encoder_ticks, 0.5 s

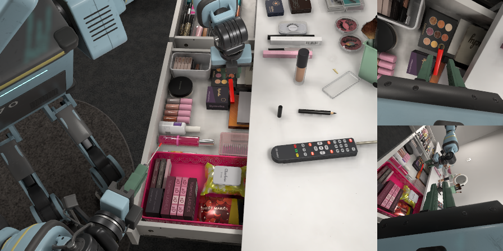R joints 90 -2 -35 68 -71 88 -144, 509 112 968, -49 85 -17, 5 22 97, 11. L joints -45 74 64 121 -105 91 160, 278 549 757, -17 13 -98, 60 80 0, 31. Torso joints 317. Camera 962 -23 1748, -50 30 -81, 61 79 -9
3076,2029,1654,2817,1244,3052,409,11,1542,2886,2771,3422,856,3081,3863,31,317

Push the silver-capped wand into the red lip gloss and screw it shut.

3076,2029,1654,2817,1244,3052,409,0,1529,2892,2706,3394,827,3003,3864,23,317
